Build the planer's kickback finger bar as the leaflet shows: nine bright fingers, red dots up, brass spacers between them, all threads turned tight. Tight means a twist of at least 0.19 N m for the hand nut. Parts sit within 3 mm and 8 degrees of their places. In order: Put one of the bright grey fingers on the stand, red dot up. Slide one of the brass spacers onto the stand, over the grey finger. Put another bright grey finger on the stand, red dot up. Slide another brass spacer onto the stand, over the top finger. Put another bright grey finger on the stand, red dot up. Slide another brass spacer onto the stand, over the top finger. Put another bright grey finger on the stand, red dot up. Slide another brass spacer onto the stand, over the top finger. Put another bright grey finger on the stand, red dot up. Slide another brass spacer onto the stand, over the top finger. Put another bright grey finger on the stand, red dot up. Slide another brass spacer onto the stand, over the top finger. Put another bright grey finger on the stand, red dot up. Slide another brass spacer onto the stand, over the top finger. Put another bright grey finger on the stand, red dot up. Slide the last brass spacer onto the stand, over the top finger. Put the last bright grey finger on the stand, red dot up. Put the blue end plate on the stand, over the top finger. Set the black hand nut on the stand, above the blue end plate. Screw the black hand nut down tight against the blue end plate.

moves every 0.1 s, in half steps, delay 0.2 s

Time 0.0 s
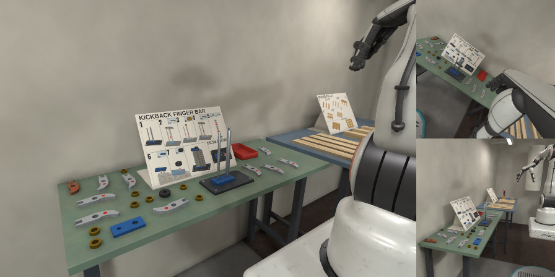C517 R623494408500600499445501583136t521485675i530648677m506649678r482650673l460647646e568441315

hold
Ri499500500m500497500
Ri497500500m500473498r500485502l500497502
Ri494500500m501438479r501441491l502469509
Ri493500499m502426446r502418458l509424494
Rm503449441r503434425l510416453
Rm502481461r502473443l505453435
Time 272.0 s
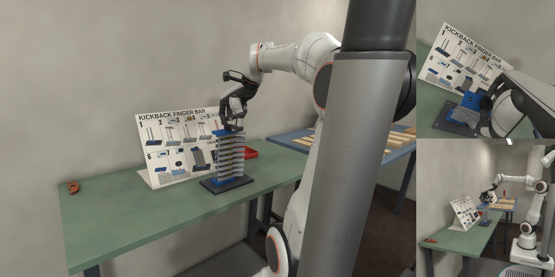C517 R524555455500600500464500593018t524539654i524594655m509563589r486560580l469559572e554502325

R503500499501550498500
R503500499500554500500
R502500501498558499500
R500500500498564499500
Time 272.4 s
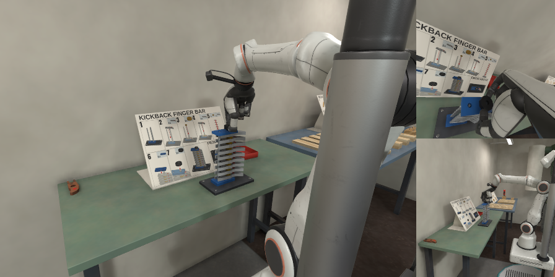C517 R524555455499600500501500600018t524539654i524594656m509564589r486560580l469559572e557503323

R500500500498570499500
R503500499498574499500
R503500499496578499500
R500502500496580499500
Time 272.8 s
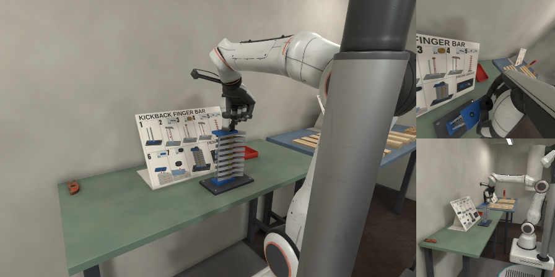C517 R524554454499600501548500588018t521539654i525594655m509564589r486560580l469559572e559501329

R500502500496578499500
R500502500494576498500t508519493i502485494r499501499
R500502500494576500500
R497502503496568501500t508517494
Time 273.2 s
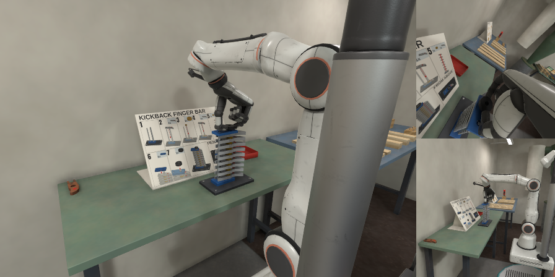C517 R524554454499600502589500546018t517539654i525593655m509564589r486560580l469559572e552500343

R496502505496552501500
R496502507494536500500
R498502508494520500500
R498504506
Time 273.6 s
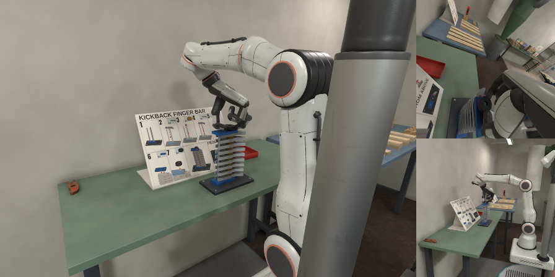C517 R524554453500600503600500508015t512541653i525591655m509564589r485561579l469559572e545501356

hold
hold
R498502506t510511496i501490496
R498500506t504504499i500496499
Rt500499500i500501500
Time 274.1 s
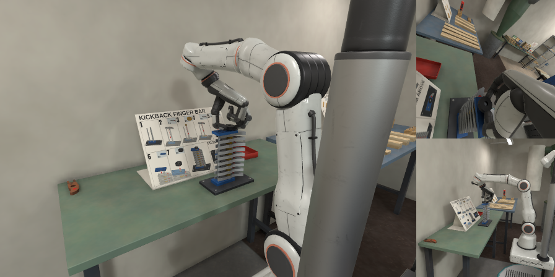C517 R524554453500600502600500501014t510541653i525591655m509564589r485561579l469559572e543502359

R499498504t501499500
R499498502t502498500i500501500
R500494500t502498500i500501499
R501474498t504494501i500505500m500499503r500499502l500499502
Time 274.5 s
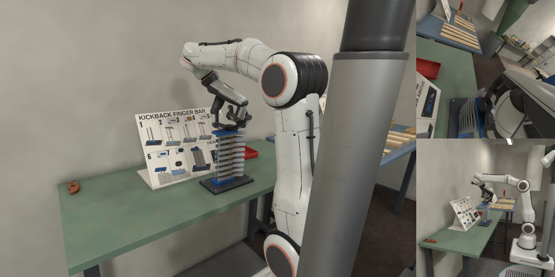C517 R524554454500600501600500500018t507539653i525593655m509564589r485561579l469559572e543502359

R502448494498498499500t507488509i497512509m500499508
R506426481498484499500t504487516i496517520m500498510r500497508l501497507
R511412464497470501500t506485520i497517520m500499510r500498506l501499504
R517404447499458502500t506490513m500500507l501498507
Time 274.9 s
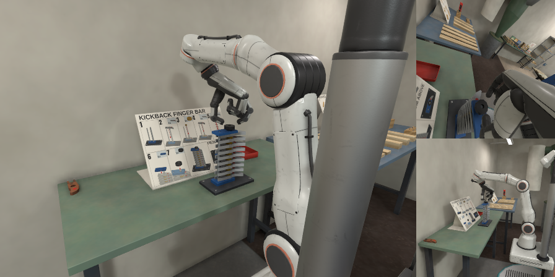C517 R524546453501600501600499502033t514529660i523604663m509562595r485559581l468558574e542502360

R518410443500452500500t506495506m500500505r500500503l501499506
R516428450500458500500t503497501l501499505
R511454466500472500500t503499500m500500501r500500503
R505480485500486500500t501499500r500500503l501500501
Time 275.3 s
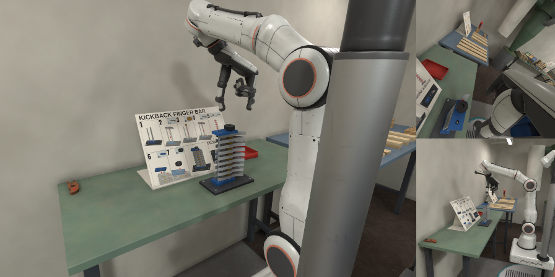C517 R527526443500600500594500533051t520517677i521617678m509561605r486558589l469555583e549500348

R502492494r500500503l501500501
Rr500500503
hold
R502500501
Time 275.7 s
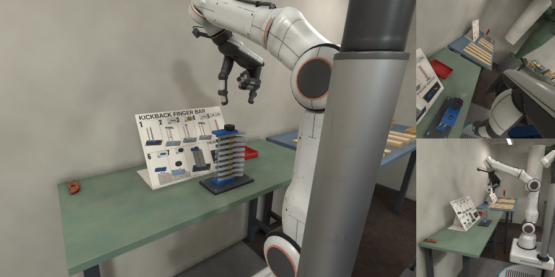C517 R528522440500600500591500542052t522515677i521617678m509561605r486558592l470555585e553500342

hold
hold
hold
hold
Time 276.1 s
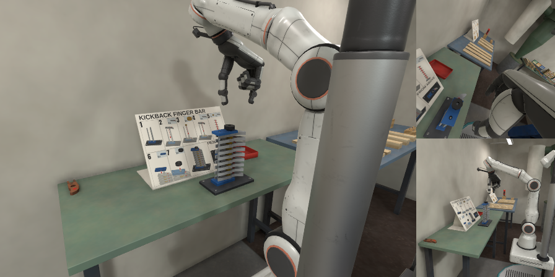C517 R528522440500600500591500542052t522515677i521617678m509561605r486558594l470555585e552500343

hold
hold
hold
hold
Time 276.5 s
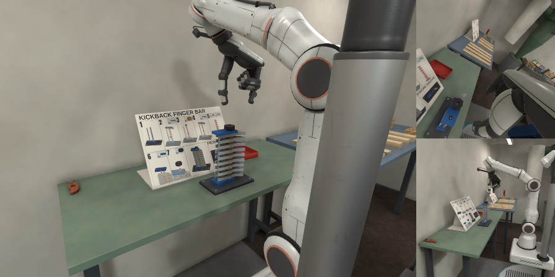C517 R528522440500600500591500541052t522515677i521617678m509561605r486558594l470555585e552500343

done
